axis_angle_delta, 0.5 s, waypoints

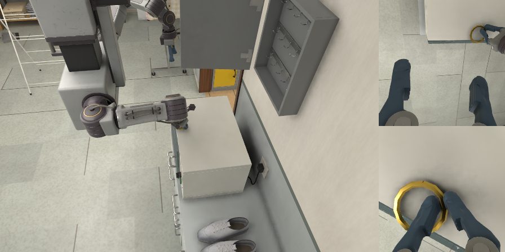R 364 24 1087, 31 27 -91, 66 -75 0, 6. L 338 241 1363, 11 -17 -98, -24 -96 14, 72. Base. Camera 253 -869 2081, 10 66 -74, 99 -14 1

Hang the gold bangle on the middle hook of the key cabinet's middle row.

right position: 0.0 0.0 4.5; rotation: 0.77 -0.61 -0.17 0.1; gripper: 0.0
left position: 0.0 0.0 0.0; rotation: 0.44 -0.75 0.50 0.1
base: 0.0 0.0 0.0
